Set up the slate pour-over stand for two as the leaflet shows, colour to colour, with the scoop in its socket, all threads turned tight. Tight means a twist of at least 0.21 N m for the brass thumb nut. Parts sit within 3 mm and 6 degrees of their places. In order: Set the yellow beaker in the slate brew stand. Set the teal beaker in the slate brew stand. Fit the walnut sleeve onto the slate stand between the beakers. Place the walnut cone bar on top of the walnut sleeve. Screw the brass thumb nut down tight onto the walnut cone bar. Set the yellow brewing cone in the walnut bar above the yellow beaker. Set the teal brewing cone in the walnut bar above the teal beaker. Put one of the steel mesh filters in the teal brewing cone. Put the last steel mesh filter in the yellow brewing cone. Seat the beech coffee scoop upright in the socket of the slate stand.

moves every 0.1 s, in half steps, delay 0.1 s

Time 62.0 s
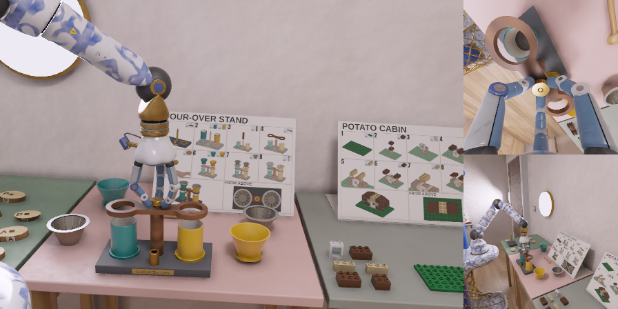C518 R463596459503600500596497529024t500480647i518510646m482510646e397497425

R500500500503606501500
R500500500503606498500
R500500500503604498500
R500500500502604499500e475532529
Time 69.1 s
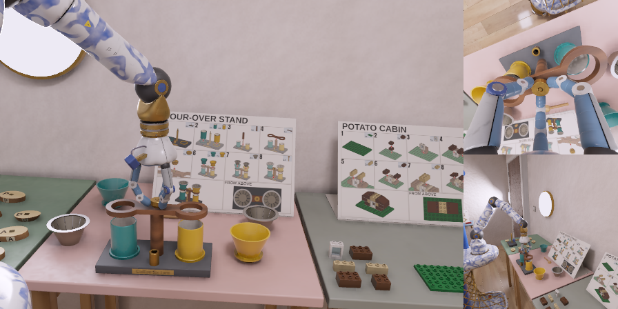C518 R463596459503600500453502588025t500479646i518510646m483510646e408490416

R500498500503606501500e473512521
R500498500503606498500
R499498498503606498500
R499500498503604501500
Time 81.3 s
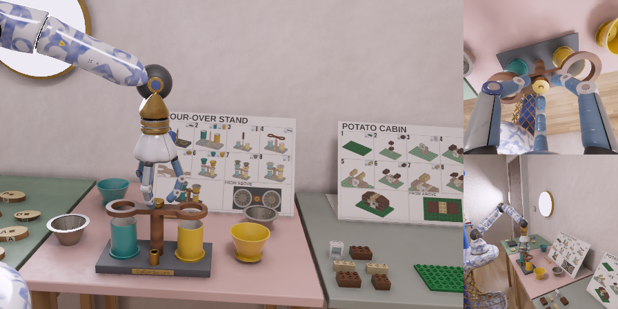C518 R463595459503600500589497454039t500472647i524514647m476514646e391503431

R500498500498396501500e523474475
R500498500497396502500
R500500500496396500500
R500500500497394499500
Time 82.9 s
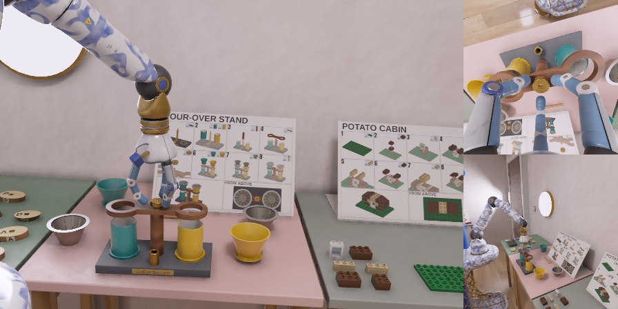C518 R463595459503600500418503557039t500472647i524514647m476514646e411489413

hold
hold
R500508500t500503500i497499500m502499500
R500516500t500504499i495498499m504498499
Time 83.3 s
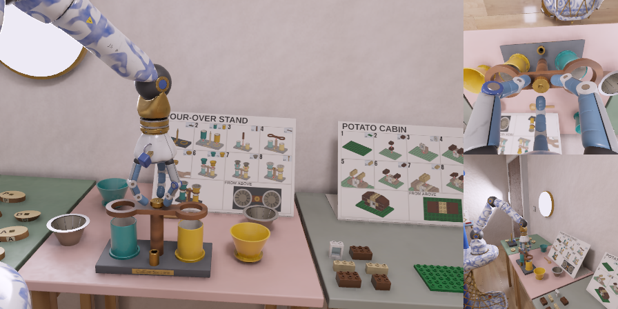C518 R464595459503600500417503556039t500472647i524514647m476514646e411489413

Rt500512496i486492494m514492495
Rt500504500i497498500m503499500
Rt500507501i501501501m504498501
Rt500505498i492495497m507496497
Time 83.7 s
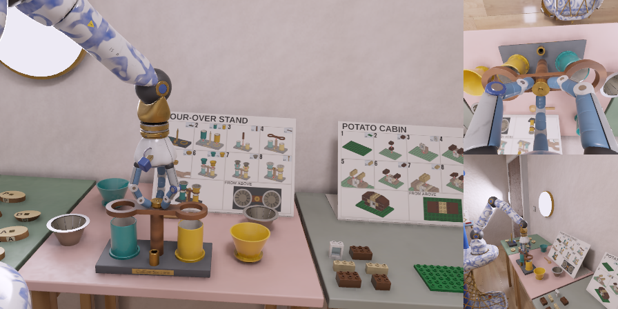C518 R464597458503600500418503557027t500478646i519511646m482511645e411489413

Rt500513493i480488489m518489490
R498502501500508500500t500519488i473484482m525485482
R500500500500546500500t500514493i481489489m518490490
R500498500503586501500m517492491e478508518
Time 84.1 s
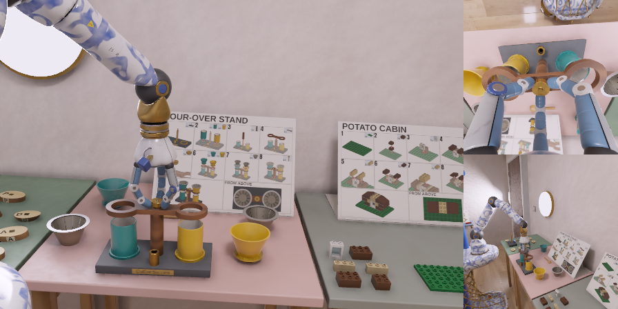C518 R463597459503600500421503562023t500480645i517510645m483509645e410490414

R500498500504608500500t500514493i480490489m518490490
R499498498504612500500t500517491i477489486m520488487
R499500498503612501500t500519490i474488484m523486485
R498500501503612501500t500520489i473487482m524485483
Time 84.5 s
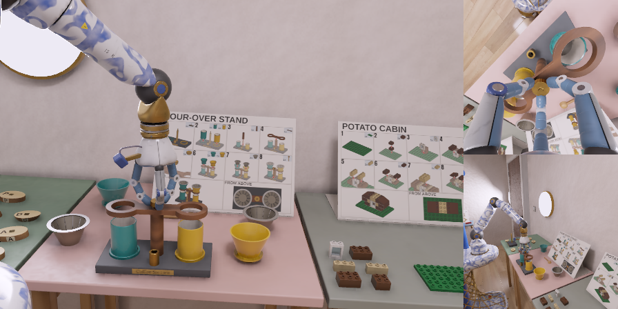C518 R464597458503600500489500599023t500480645i518509645m484510645e405492418

R498498501503612501500t500519490e471516526
R498498501503612501500i474487483
R498498501503612498500
R498498501503608498500
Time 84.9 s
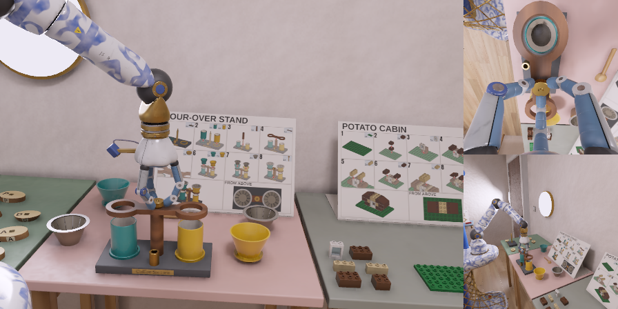C518 R464597458503600499566499575022t500481645i517510645m484510645e399495424

R498498501502584499500e477520520
R498498501503558501500
R498498501502546499500
R500498500502544499500
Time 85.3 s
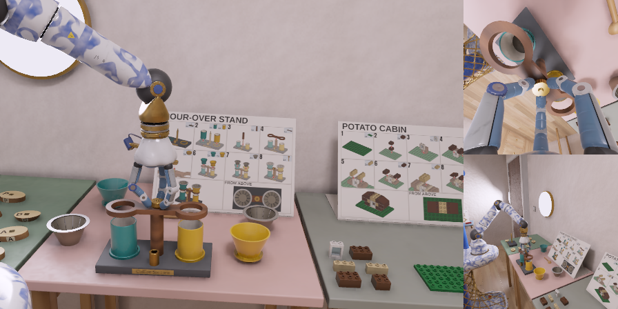C518 R463597458503600499597497523022t500481645i517510645m484510645e396499427

R498498501502546499500
R498498501502546499500e486514515
R500498500502544499500
R500498500502544499500
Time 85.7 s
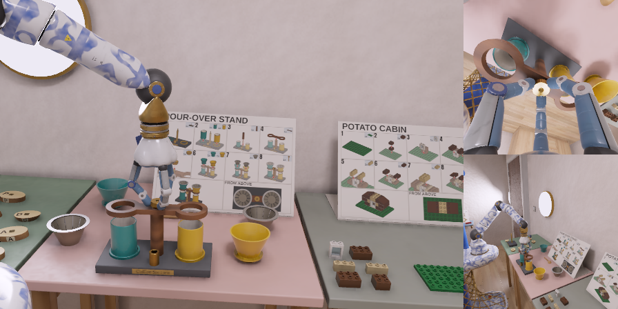C518 R463597458503600499600497493022t500481645i517510645m484510645e393501430

R500498500503544501500
R501498502503544501500
R500498500500544500500
R498498501500546500500
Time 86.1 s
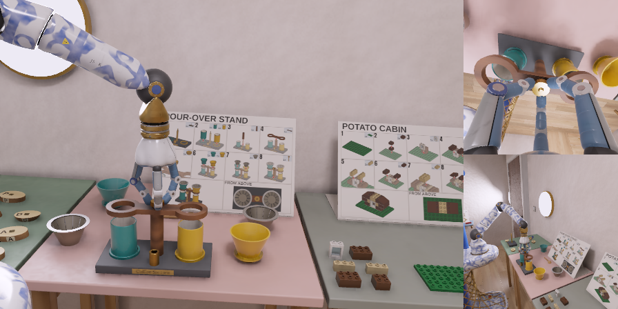C518 R463597458502600500592498461022t500481645i517510645m484510645e391504432

R500498500502546499500i473487483m524484483e485518514
R500498500502546499500
R500498500502546499500
R500498500502544499500
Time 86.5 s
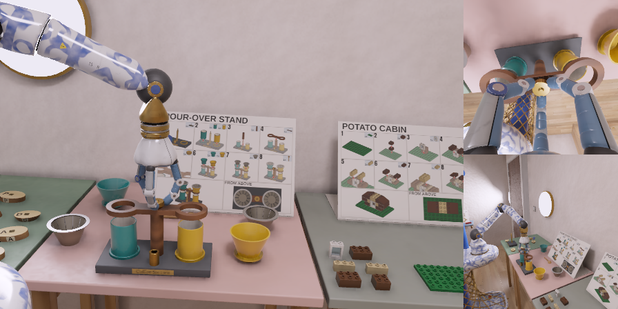C518 R463597459503600500573498432022t500481645i517510645m484510645e389507434

R500498500502544499500
R500498500500546500500
R500498500500546500500i472488482m523483483
R500498500502544499500
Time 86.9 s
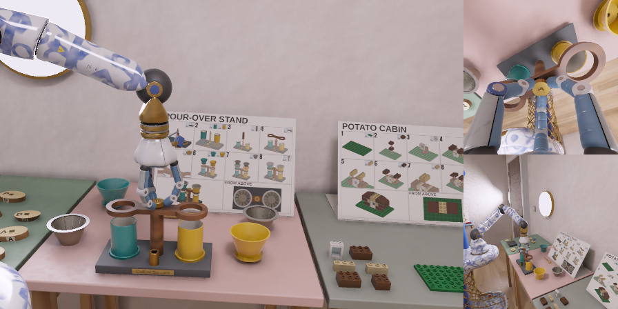C518 R463597459502600500547498411022t500481645i518509645m485511644e387510436

R500498500502544499500e490518511
R500498500502546499500
R500498500502546499500i471490482m522482484
R500498500500544500500
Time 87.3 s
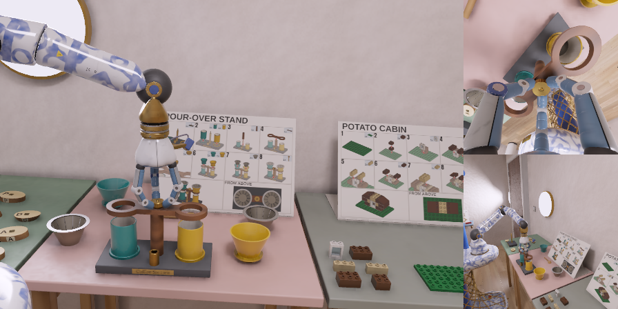C518 R463597459503600500515500401022t500481645i519508645m486512644e385513438

R500498500500534500500i469492482m520480484
R502498499500522500500
R502498499502516499500t501518491i469493482m519478484
R500498500500516500500
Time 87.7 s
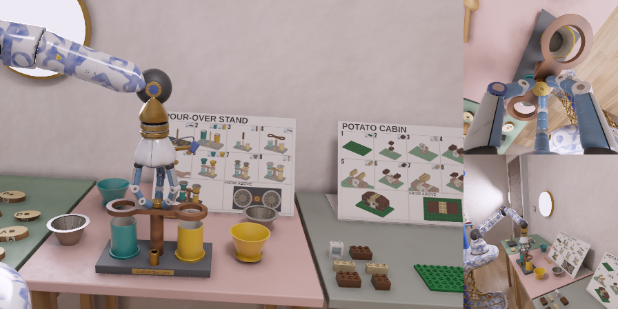C518 R463597459503600500492500400022t500481645i518507645m486513644e385515439

R500498500500516500500i469494482
R500498500500516500500
R500498500500516500500t501518490i468495481m518477483
R500498500500518500500e495510507
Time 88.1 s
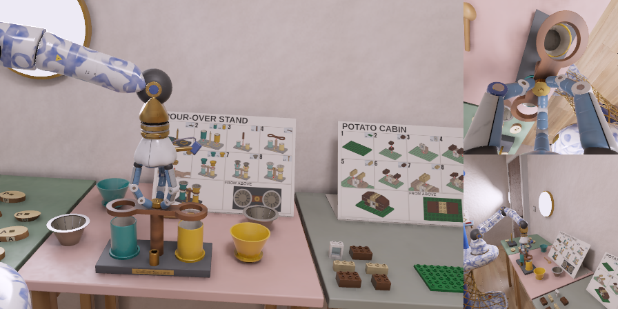C518 R463597459503600500482500402022t500481645i518507645m486512644e385516440

R500500500500498500500
R500500500500490500500t501518490i468495481m518476483
hold
hold
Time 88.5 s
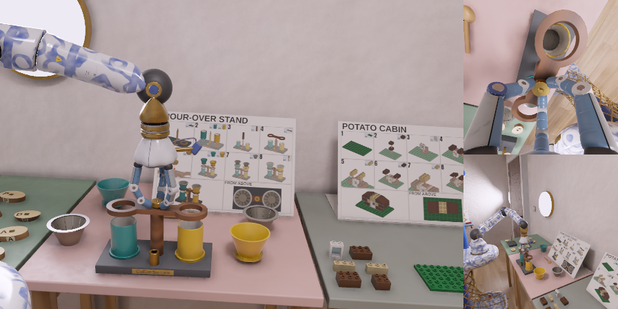C518 R463597459503600500483500401022t500481645i517509645m485511644e385516440

hold
Rt501513494i478494488m515483489
Rt500504499i493498498m504495498
Rt500499500i501500500m499500500
Rt500499500i501501500m499500500
Rt500498500m498500500
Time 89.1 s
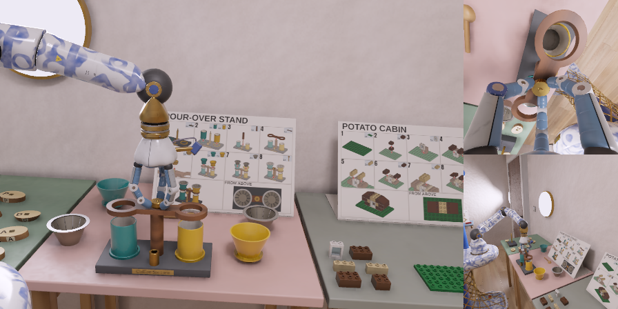C518 R463597459503600500483500402026t500479645i519510646m484513645e385516440

Rt500498500i501502500m498500500
Rt500493500i505504500m493502500
Rt500493501i508506501m491503501
Rt500493501i507504501
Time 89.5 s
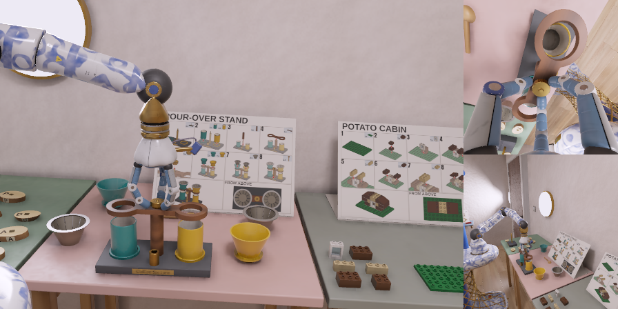C518 R463597459503600500482500402037t500473645i523513646m478514645e385516440

Ri504502501
R502494499m496501501
R505478497
R514466492502494499500t500496500i503502500m495502501
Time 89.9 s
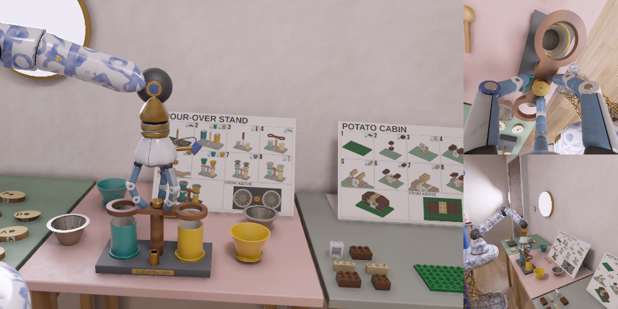C518 R464595459503600500482500402046t500469646i527516647m473516646e385515440

R534472478509470495500t500490500i508505500m492505500
R548486463516448491500t500486500i512507500m488507500
R548496456520438486500t500483500i515509500m485508500
R541498455518434483500t500483500i516509500m485509500
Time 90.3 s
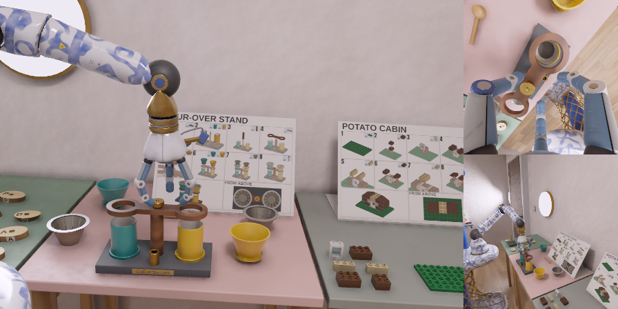C518 R472591452507599512515510402073t500455646i538522647m462522647e391505433

R537500456516434479500
R535500457515436475500m494504500
R533502458514436473500e539452440
R534504459513436471500e546460441
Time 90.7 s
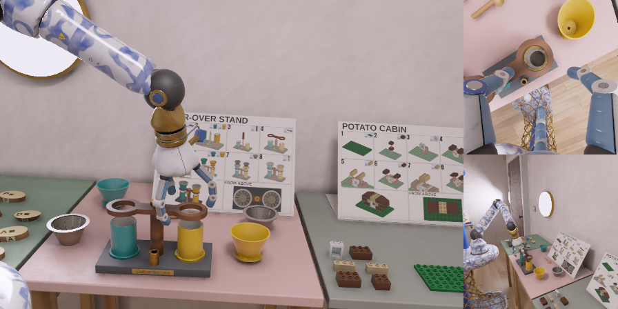C518 R480592443514595528561514422097t500443646i549528647m451528647e400493421

R536508463511438468500e553466444
R538510466510440466500e557474451
R540516474509440464500e561490469
R546522484509440460500e563508489
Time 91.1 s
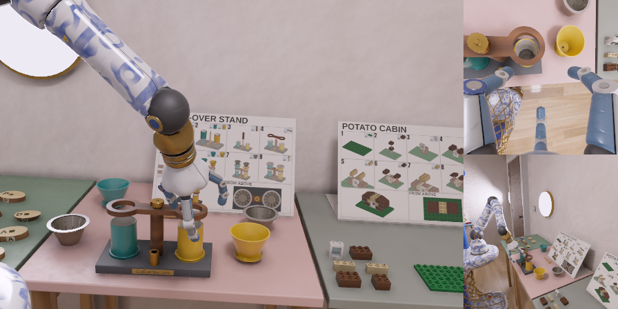C518 R488594437520588544591500458097t500443646i549528647m451529647e412488412

R549530497508442458500e565522508
R548536511508448458500e566538526
R553546532508458465500
R555554547504472475500
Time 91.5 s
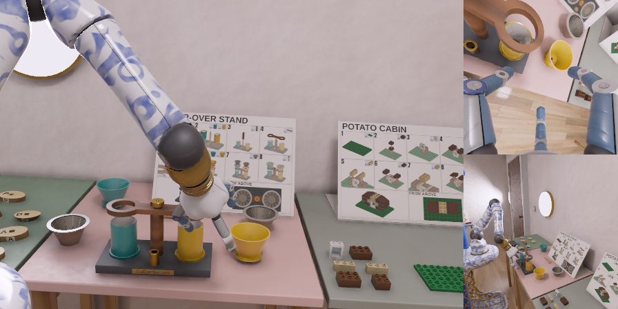C518 R500602439525578557596474493097t500443646i549528647m451529647e427496417

R553556559502486487500
R543552563501496495500
R531540554
R521528541
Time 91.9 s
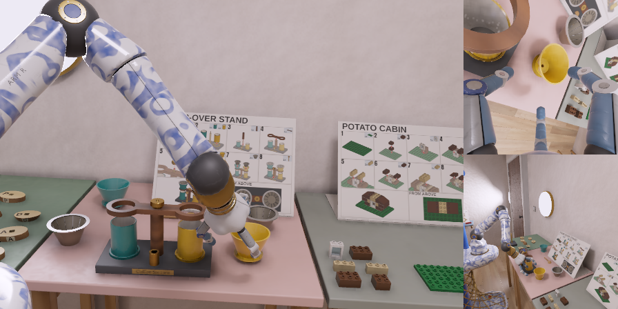C518 R510612451526577559595468499097t500443646i549528647m451529647e435508425

R510514522
R502504508
hold
hold
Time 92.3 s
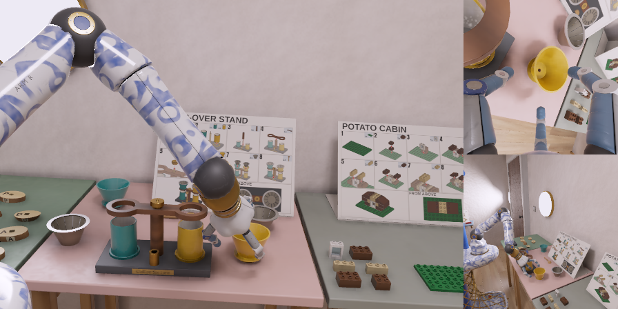C518 R511614454527576559595468499097t500443646i549528647m451529647e436511427

R506508515
R514518531500498500500
R519524540
R520526542
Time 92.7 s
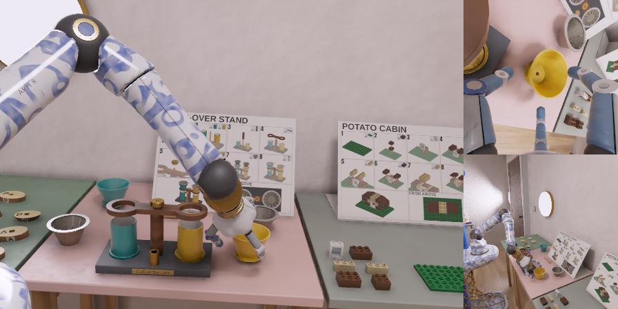C518 R514618461526577559595468500097t500443646i549528647m451529647e437515429

R521524543
R519524544t500504500i498499500m502499500
R516522539t500509500i493496500m507496500
R514518531t500512500i490494500m510494500
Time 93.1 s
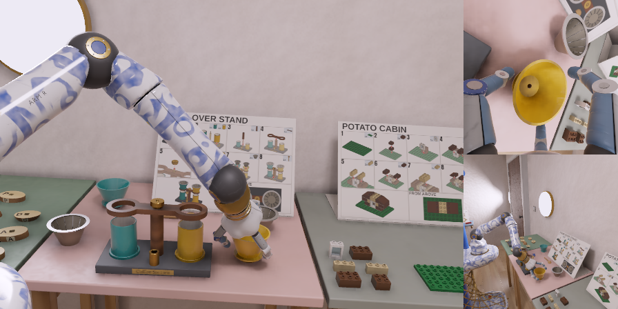C518 R518623469526577559595468500092t500447646i547527647m453527647e440522432

R508510518t500510500i490494500m510494500
Rt500511500i490494500m510494500
Rt500511500i490494500m510494500
Rt500499500i490494500m507496500
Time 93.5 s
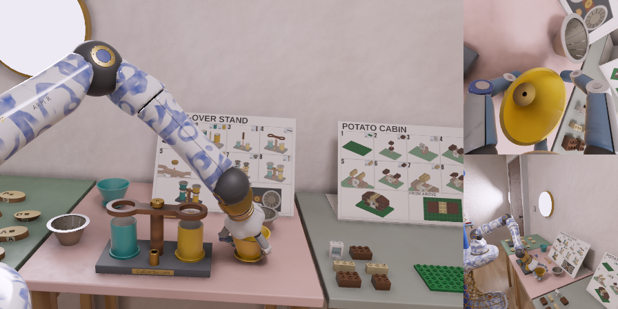C518 R519624471526576559595468500066t500460647i535520647m463522647e441524433

Rt500501499i498499499m504497499
Rt500505499i495498499m507494498
R500488500t500507499i498500499
R500466500t500508499i497498499m507494498
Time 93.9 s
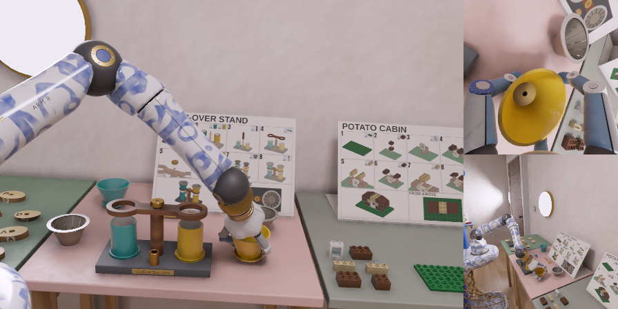C518 R519623471526576559595468500063t500459646i532519646m465521647e440523432

R497438499500506500500i496497499e471462494
R493412500498516501500t500506499m506493498e453444491
R485398497498522501500i498499499m506492498e440430484
R476394495498526501500e430426479
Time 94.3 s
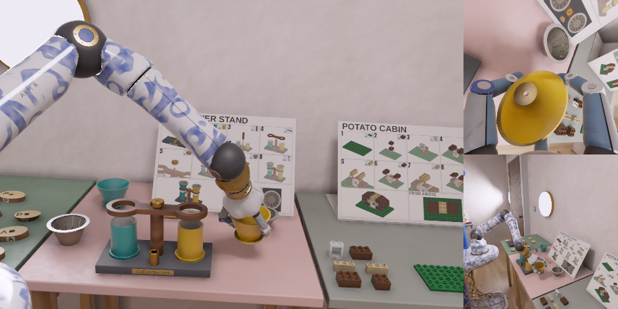C518 R517607471531577556594468491061t500460646i529517646m465522647e431512430

R463398492497530502500
R446406487498532501500
R430418483498534501500
R418432478498532501500
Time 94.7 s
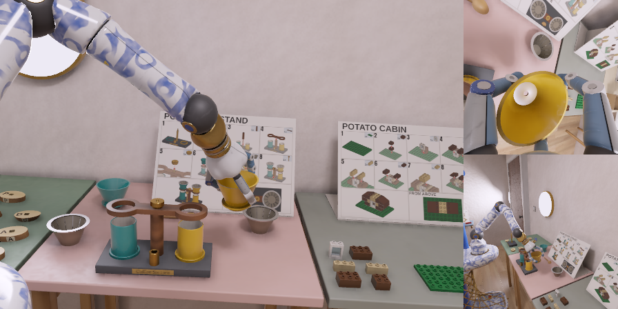C518 R507587468542577547590469469061t500460646i529518645m465522647e413496422

R410450476499530498500e399450450
R406470474501526497500i500500501m506491498e403464453
R422496481500520500500e433480465
R453524488e478492483
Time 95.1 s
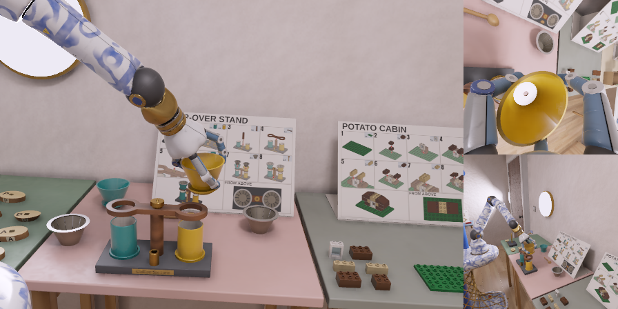C518 R488580462551577539583469453061t500460646i530518646m464521647e394487411

R483532494498504501500e505498497
R495520496e505500501
Re501502502
hold
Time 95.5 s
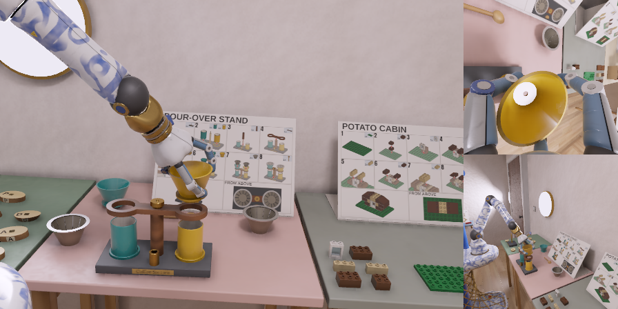C518 R486585462551577538582469452061t500460646i530518646m464521647e395487410

hold
R501504502497500502500
R503510501491500505500
R503514501491500508500
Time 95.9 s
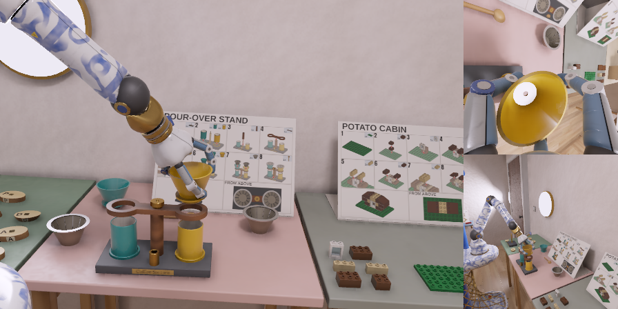C518 R486586462550579536583469453061t500460646i530518646m464521647e394489414

R502514499491500508500
R503518498494500506500
R502524499495500503500
R500528500
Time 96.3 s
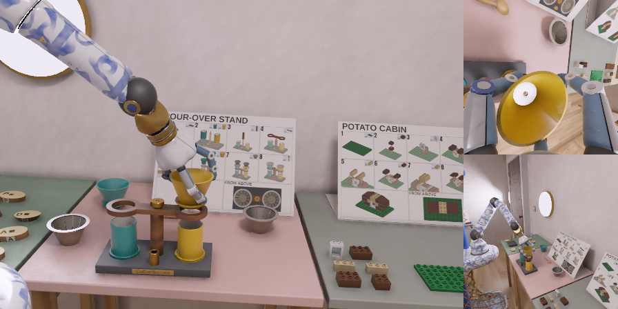C518 R486591461547583531584470455061t500460646i530518646m464521647e393493420

R498526501500500500500t500504500i501500500m505494499
R501514497t500501500i501500500m502498500
Rt500499500m499500500
Ri501501500m498501500
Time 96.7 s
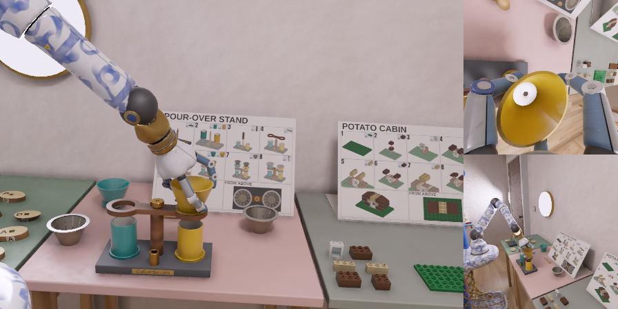C518 R486593461547583531584470454063t500459646i530518646m464522647e396493420

R500500500t500498500i502501500
Rt500497500i502502500m497501500
Rt500494500i507504500m495502500
R500500500t500490500i512507500m492504500
Rt500493500m494503500
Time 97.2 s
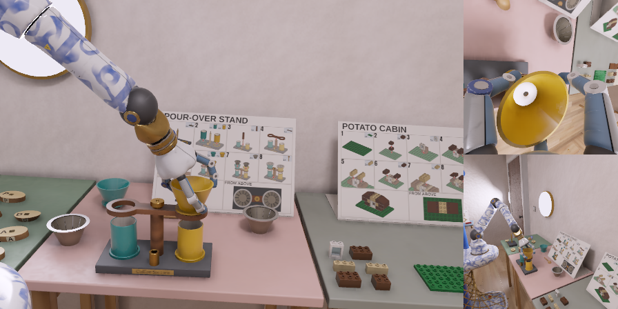C518 R486594461547583531584470454076t500452646i537522646m459524647e396493420

Ri508504500
hold
hold
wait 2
R487484489
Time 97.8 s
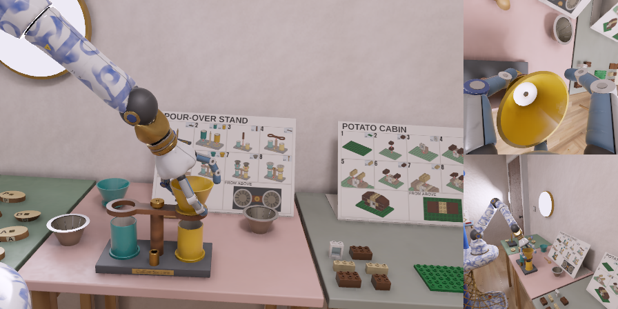C518 R486594461547583531584470454086t500449646i544526646m456526647e396493420

R470466480t500497500i502501500m498501500
R449448472t500494500i505503500m495503500
R434440474
R418446495e393504467
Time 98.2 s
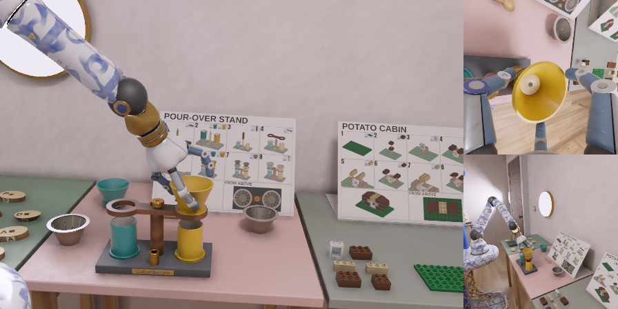C518 R476584456546583532584470455095t500444646i548528646m452528647e384488410

R411460522
R413480549500496500500
R420502565500488500500
R425520574503476501500
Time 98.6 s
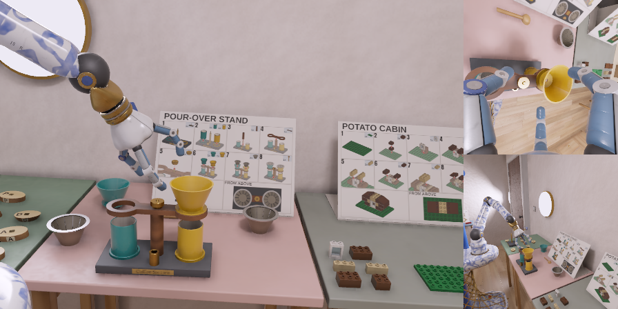C518 R460579463546582533585470456097t500443646i549529646m451528647e365493408

R430530578505468501500
R438536576507462500500
R440542576509458499500e586464492
R443540573511458498500e583476503
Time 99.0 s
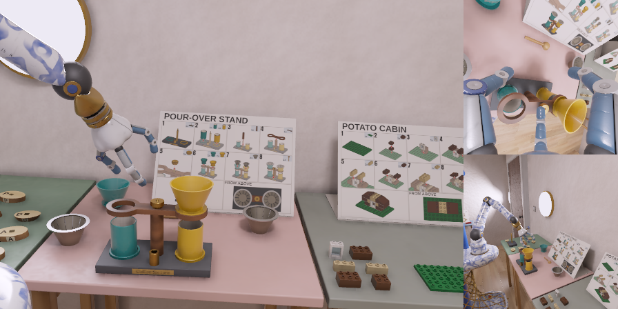C518 R446586480537581546593471477098t500443646i549529646m451529647e375488407

R446540566510460497500e540502525
R446544566510464497500e483538554
R445550572511464496500
R441554574510472497500
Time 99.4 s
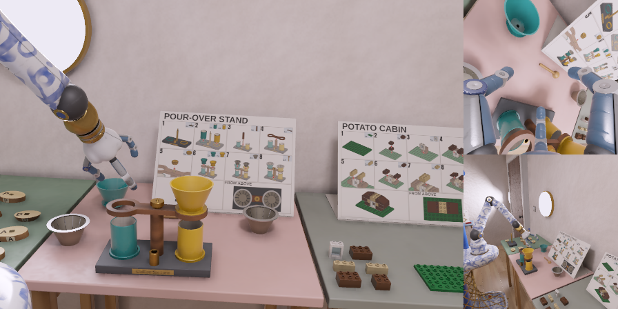C518 R434596495524577559595469501098t500443646i549529646m451529647e374495417

R441556569508484498500
R442560567504492500500e445576548
R441562565502496499500
R458552555
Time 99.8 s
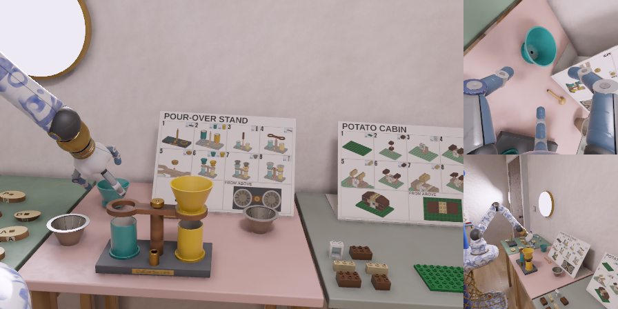C518 R421608510519575564594467510098t500443646i549529646m451529647e363510428

R477538544
R493522527
hold
hold
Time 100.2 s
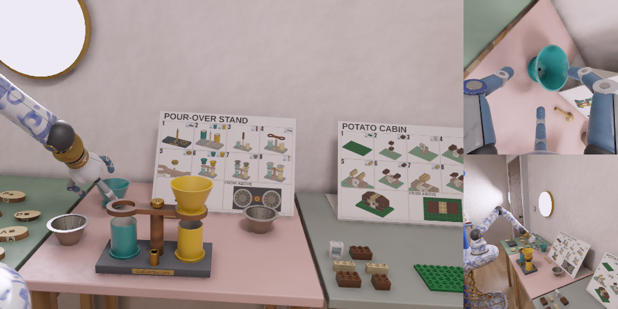C518 R416615518519574564594467510098t500443646i549529646m451529647e362516432

R500498500
hold
R504504511
R509512527
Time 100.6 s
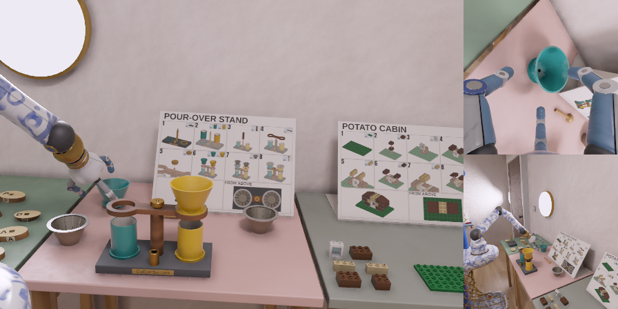C518 R416615518519574564594467510098t500443646i549529646m451529647e362517432

R514518540
R516520546
R516522546
R514524548t500502500i498499500m501500500
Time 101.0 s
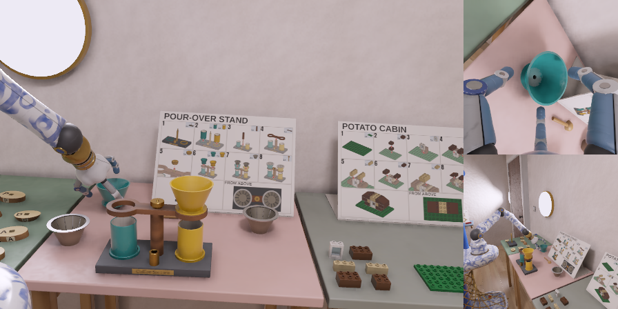C518 R419619527519574564594467510098t500443646i549529646m451529647e368522439

R514522543t500508500i494496500m505497500
R511520538t500513500i489493500m510494500
R507512524t500510500i489493500m510494500
Rt500510500i489494500m510494500
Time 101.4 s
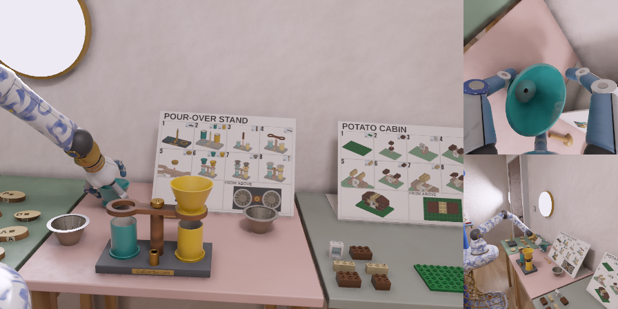C518 R422624536520574564594466510081t500453647i542524646m457525647e374527443

R500500500t500511500i490494500m510494500
Rt500501500i490495500m510494500
Rt500501500i499499500m502498499
Rt500504499i495498499m506495498
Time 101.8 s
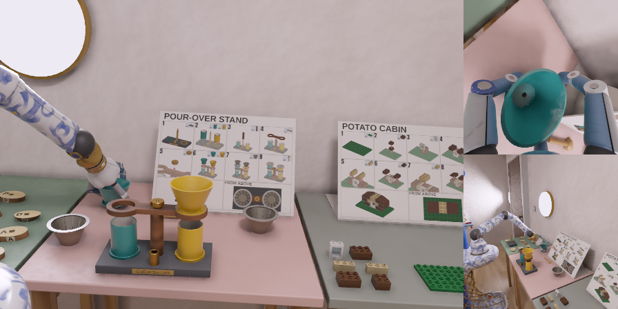C518 R422624536519574564594467510065t500458647i534519647m464521647e374527443

Rt500507499
R500484500t500508498i494497498m507495498
R502464496t500507499m507494499
R507442480498508501500t500505499i496498499m507493498
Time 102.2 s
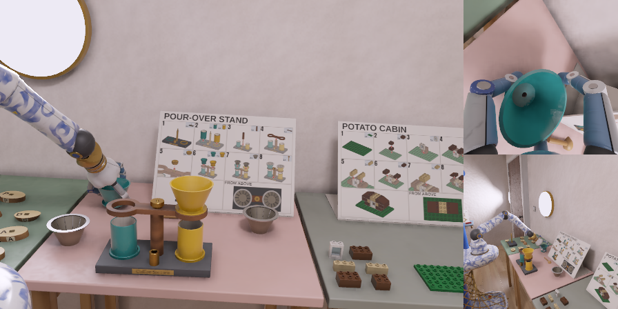C518 R422622536519574564594467510061t500460646i530518645m465522647e375524442

R514428460497518502500i498499500
R518424443495526503500
R524430430495532503500
R526440422495536503500
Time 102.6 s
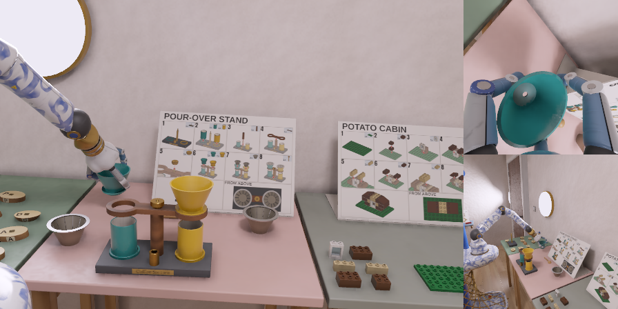C518 R425608527527576559595468498060t500460646i529517645m465522646e375509433

R529444418494538501500i499500500m506492498
R532448416494540501500
R531450415496542500500
R530454413496544498500
